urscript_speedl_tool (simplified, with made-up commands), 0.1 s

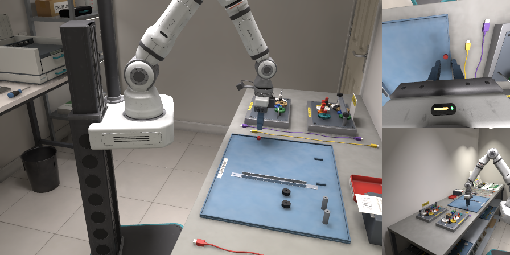R 261 546 1206, -1 100 0, 28 0 96, 28. Base. Camera 615, 0 42 91, 100 0 0

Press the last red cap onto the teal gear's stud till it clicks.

speedl(in_tool([0.004, -0.006, 0.047, 0.00, 0.00, 0.00]), a=5)
rq_move(191)
set_base([0.000, 0.000, 0.00])
